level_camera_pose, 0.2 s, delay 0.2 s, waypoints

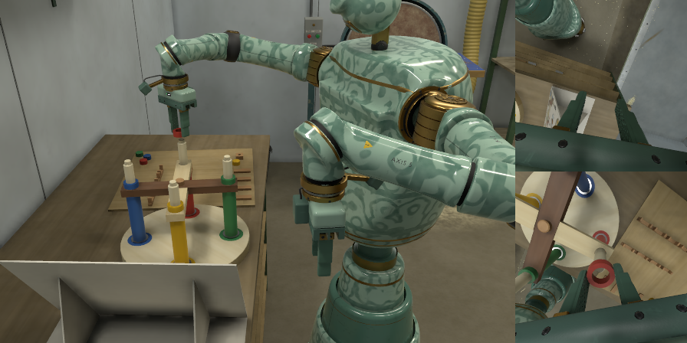R -222 477 1212, 0 100 -1, -70 0 71, 37. L 94 475 627, 1 100 -1, 5 -1 -100, 44. Base. Camera 769, -1 45 89, 100 2 0
R445619553500600499430500571037 L523619407501600499505499400044 B500500500

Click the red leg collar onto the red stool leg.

R445623553500600500429500570000 L523619407501600499504499400044
